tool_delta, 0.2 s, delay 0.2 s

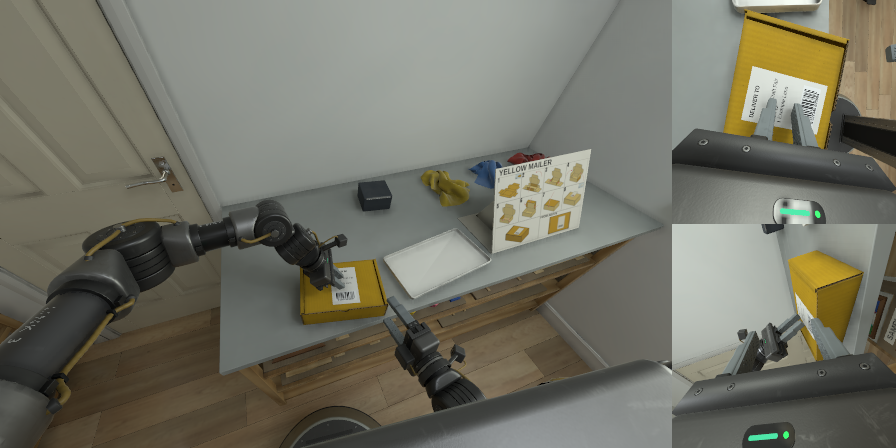R 131 558 241, -42 17 89, 2 98 -18, 73. L 10 605 356, 50 87 6, 11 0 -99, 22. Base. Head -11 46. Camera 1518, 0 72 69, 100 0 0

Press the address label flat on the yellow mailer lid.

R586472461500501500515 L495501509500500500500 B500500500
